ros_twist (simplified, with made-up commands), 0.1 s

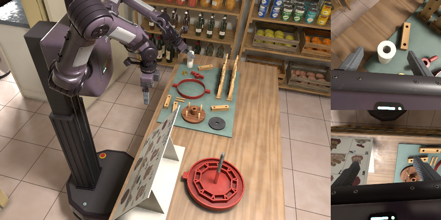R 322 -35 1097, 0 0 -100, 0 100 0, 110. L 468 528 965, 58 33 -75, 50 -87 0, 90. Base. Camera 494 -910 1856, -8 71 -70, 99 13 2

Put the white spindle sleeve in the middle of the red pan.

right_twist: {linear: {x: 0.000, y: 0.000, z: 0.000}, angular: {x: 0.00, y: 0.00, z: 0.00}}
right_gripper: {position: 0.110}
left_twist: {linear: {x: 0.059, y: 0.032, z: -0.077}, angular: {x: 0.04, y: 0.01, z: 0.00}}
left_gripper: {position: 0.060}
cmd_vel: {linear: {x: 0.000, y: 0.000}, angular: {z: 0.00}}
